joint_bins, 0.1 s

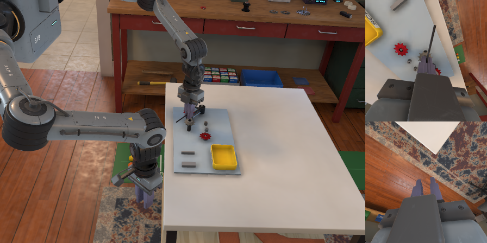R joints 71 52 -90 89 -74 -11 71, 480 -339 114, 0 0 -100, 81 -59 0, 22. L joints 84 18 -115 66 -63 5 20, 564 159 100, 0 0 -100, -86 51 0, 3. Torso joints 525. Base. Camera 623 -1109 984, -5 81 -59, 99 12 7

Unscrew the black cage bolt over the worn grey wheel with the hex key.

128 128 128 128 128 128 128 61 133 126 116 132 137 134 89 0 129 128 128 128
